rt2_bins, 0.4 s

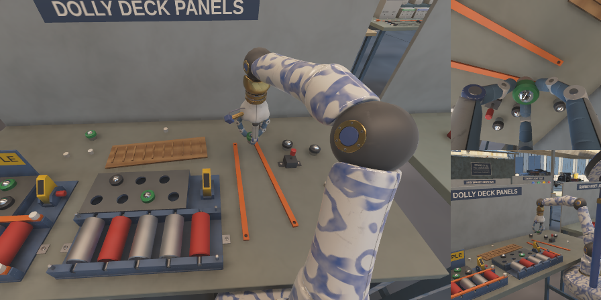R 562 31 970, 10 -4 -99, 99 -4 10, 34, tips 0 -24 146, 21 12 146, -22 13 146. Base. Camera 23 147 1418, 73 -3 -69, -5 -100 0

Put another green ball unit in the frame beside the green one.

0 96 213 127 129 128 135 221 128 128 128 128 128 128 128 128 128 128 128 128
